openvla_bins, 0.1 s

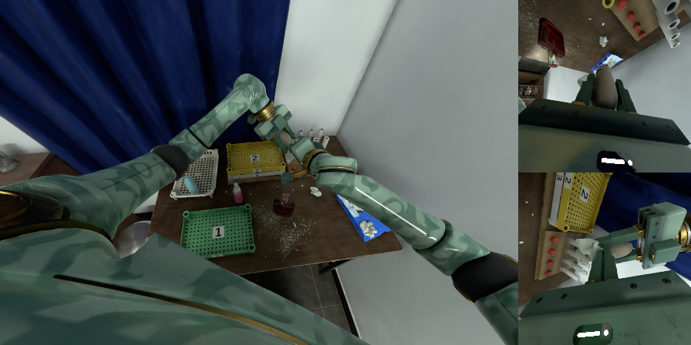R 105 -76 547, -27 -38 88, -60 -65 -46, 2. L 102 -92 577, 61 65 44, 68 -73 13, 35. Base. Head 24 53. Camera 637, 0 -61 -80

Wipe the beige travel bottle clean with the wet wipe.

131 132 131 128 128 128 5 128 128 128 127 129 128 72 128 128 128 128 128
